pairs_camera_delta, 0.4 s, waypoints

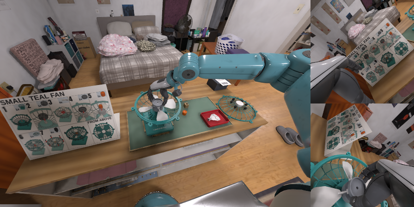R 13 -13 510, 0 70 72, -86 -36 36, 48, tips 16 16 124, 24 79 125, 6 78 126. L -467 144 184, 0 70 72, 25 69 -68, 96, tips 15 12 123, 21 -106 124, 4 -106 125. Base. Head -14 46. Camera 549, 0 -70 -72

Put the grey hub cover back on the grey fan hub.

R: position x=+1 y=+8 z=+8 rotation rx=-0.1 ry=+0.4 rz=+0.6 grip=-14 thumb thumb_x=+0 thumb_y=+9 thumb_z=-1 index index_x=-1 index_y=-5 index_z=+0 middle middle_x=+0 middle_y=-7 middle_z=-1 | L: position x=+0 y=+0 z=+0 | base forward=+0 left=-1 turn_left=+0.0
